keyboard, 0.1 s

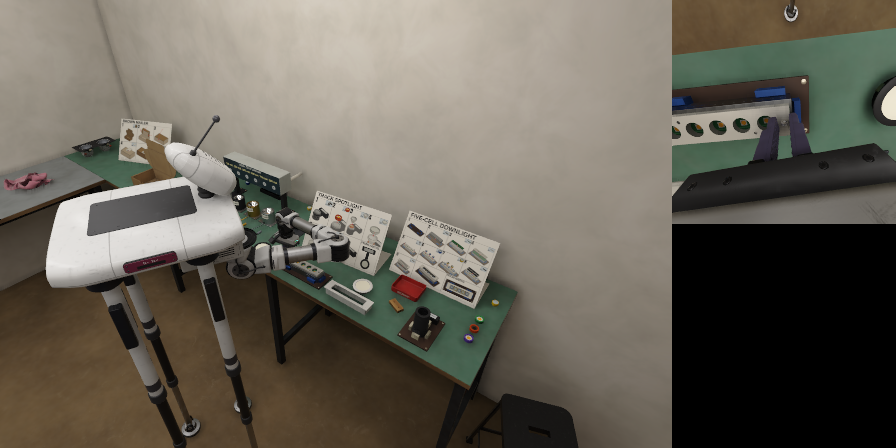R -229 1186 1444, 0 100 0, -87 0 50, 16. Base. Camera 1247, 0 57 82, 100 0 0

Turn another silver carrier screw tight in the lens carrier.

> r1 q12
